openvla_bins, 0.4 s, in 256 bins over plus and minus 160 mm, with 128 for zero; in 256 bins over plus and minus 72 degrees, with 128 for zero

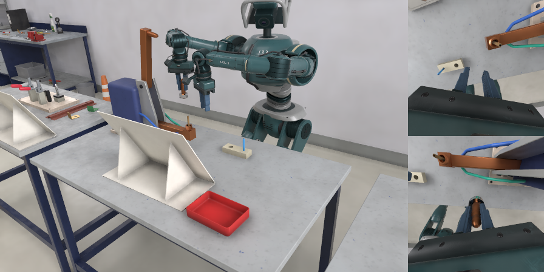R -97 -222 1554, 6 90 43, -93 -10 35, 19. L 5 -123 1424, 7 89 45, -42 -38 82, 30. Base. Camera 710, -6 -90 -44

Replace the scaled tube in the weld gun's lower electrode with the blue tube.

124 116 156 128 128 128 2 79 135 138 128 128 128 69 128 128 128
